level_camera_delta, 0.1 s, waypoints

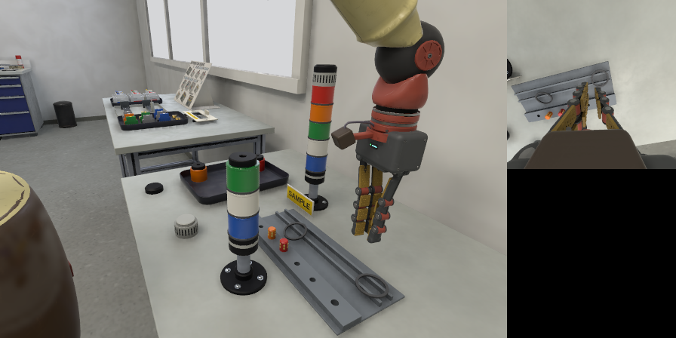R 203 283 417, -2 100 0, 28 1 -96, 14. Camera 405, 0 39 92, 100 -1 0

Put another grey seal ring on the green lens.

R506541499499500499500
